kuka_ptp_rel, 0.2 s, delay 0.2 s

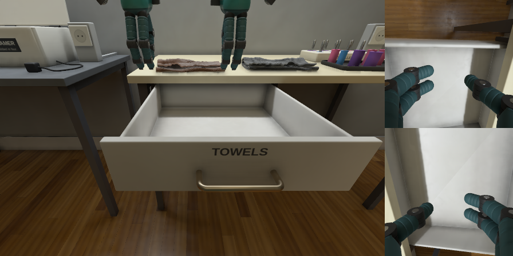R joints 104 43 -58 83 74 -97 -120, 606 -83 875, 17 -1 -99, -99 0 -17, 41, tips 0 -30 146, 12 29 147, -12 29 147. L joints 106 48 -63 85 -101 92 58, 605 104 876, 17 -1 -99, 99 -1 17, 41, tips 0 30 145, 12 -28 147, -12 -28 147. Torso joints 379. Base. Head 0 30. Camera 185 0 927, 87 0 -50, 0 -100 0

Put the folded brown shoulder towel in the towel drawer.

R: PTP_REL {A1 0.04, A2 -0.45, A3 -0.17, A4 -1.28, A5 -0.07, A6 0.29, A7 -0.78}
R: GRIP(41.2)
L: PTP_REL {A1 -0.02, A2 -0.46, A3 -0.15, A4 -1.25, A5 -0.03, A6 -0.22, A7 -0.78}
L: GRIP(42.1)
SET_base({forward 14.9, left 0.0, turn_left 0.00})
